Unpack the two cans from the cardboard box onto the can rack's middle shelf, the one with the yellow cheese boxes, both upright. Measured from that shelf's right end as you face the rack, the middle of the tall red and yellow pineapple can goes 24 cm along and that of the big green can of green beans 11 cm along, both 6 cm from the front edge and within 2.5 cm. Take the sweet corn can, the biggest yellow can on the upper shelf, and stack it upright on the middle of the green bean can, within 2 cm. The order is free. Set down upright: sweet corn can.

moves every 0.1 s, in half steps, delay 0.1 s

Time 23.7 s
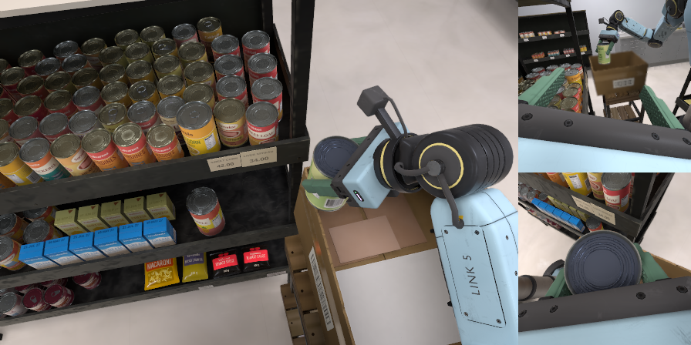C558 R512623322443570543560500580073e555618233 L396594313600507502500531405110e322625248

R399540479507486510500
R411556478506492508500
R424574477
R436586476501504504500
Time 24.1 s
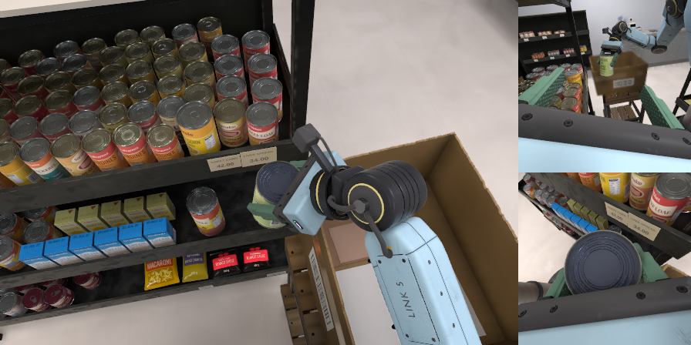C558 R492635318436565542554499584073e547627228 L396594313600507502500531405110e322625248

R446592476499508503500
R450596476500508500500
R453598476499508498500
R453598476499510498500
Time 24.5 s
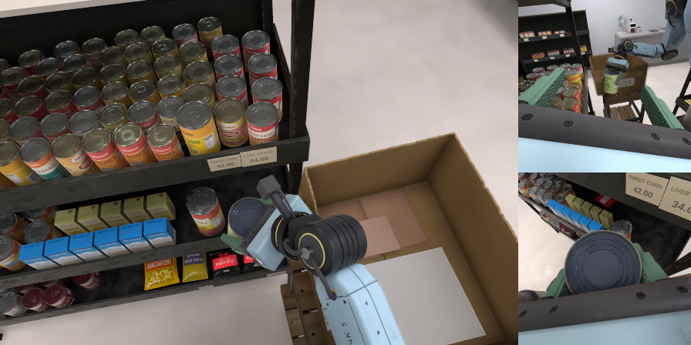C558 R479659313439564546560500580073e535633218 L396594313600507502500531405110e322625248

R453598476499510498500
R453596476499510498500e430520460
R453596474498510501500e430516465
R453596476498510501500
